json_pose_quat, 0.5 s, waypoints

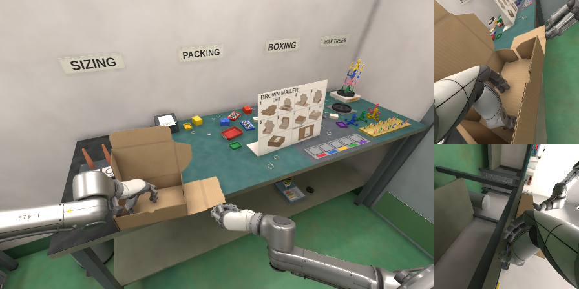R 529 -232 813, 90 -11 -41, 14 99 4, 31, tips 15 27 135, 25 74 135, 7 75 136, -11 43 71. L 634 42 838, 2 -1 -100, -56 83 -1, 65, tips 12 -8 133, 26 -90 135, 7 -90 135, -11 -43 69. Base. Head -23 37. Camera 131 -35 1447, 74 -31 -60, -39 -92 0
{"right": {"position": [0.529, -0.232, 0.813], "rotation": [0.543, 0.069, 0.837, -0.023], "gripper": 0.031, "thumb": [0.015, 0.027, 0.135], "index": [0.025, 0.074, 0.135], "middle": [0.007, 0.075, 0.136], "ring": [-0.011, 0.043, 0.071]}, "left": {"position": [0.634, 0.042, 0.838], "rotation": [0.007, -0.294, 0.956, -0.005], "gripper": 0.065, "thumb": [0.012, -0.008, 0.133], "index": [0.026, -0.090, 0.135], "middle": [0.007, -0.090, 0.135], "ring": [-0.011, -0.043, 0.069]}, "base": [0.000, 0.000, 0.000], "head": [-0.396, 0.645]}

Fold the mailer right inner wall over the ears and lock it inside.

{"right": {"position": [0.542, -0.227, 0.848], "rotation": [0.541, -0.011, 0.834, 0.103]}, "left": {"position": [0.634, 0.045, 0.826], "rotation": [0.012, -0.294, 0.956, -0.006], "gripper": 0.062, "thumb": [0.012, -0.012, 0.134], "index": [0.026, -0.089, 0.135], "ring": [-0.011, -0.044, 0.069]}}
